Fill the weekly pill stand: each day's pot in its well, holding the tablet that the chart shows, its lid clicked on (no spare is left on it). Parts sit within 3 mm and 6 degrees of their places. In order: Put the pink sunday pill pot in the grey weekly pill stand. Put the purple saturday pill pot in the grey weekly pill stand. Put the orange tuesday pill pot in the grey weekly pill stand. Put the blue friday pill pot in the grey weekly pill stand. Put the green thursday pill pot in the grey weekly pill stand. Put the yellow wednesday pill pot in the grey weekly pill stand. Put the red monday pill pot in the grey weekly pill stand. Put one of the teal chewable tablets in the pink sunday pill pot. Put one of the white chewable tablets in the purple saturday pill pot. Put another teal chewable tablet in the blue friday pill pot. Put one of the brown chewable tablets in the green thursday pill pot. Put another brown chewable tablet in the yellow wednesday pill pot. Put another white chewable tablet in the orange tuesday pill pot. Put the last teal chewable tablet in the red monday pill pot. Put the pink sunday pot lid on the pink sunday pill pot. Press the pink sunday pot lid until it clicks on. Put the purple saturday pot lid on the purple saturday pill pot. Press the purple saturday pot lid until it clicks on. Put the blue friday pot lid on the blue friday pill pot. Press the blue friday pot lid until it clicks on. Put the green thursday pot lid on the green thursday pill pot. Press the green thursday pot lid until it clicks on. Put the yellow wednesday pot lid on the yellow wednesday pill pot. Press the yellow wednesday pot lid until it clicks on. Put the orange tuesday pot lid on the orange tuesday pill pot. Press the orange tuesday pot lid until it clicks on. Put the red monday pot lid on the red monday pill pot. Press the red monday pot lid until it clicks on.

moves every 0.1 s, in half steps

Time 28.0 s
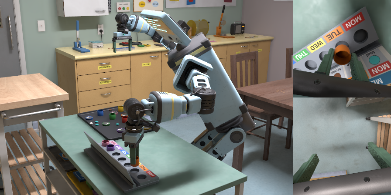C517 R462597823500600500420500441110e525572855 L491662553500600500476500403035e561608585

L497542500
L498536501
L500530500
L500520500
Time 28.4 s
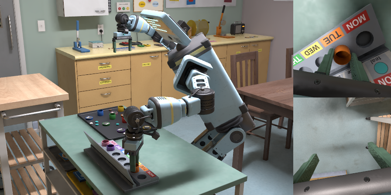C517 R462597823500600500420500441110e525572855 L491669553500600500476500403035e561608585

L500514500500500500515
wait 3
L500500500
hold
hold
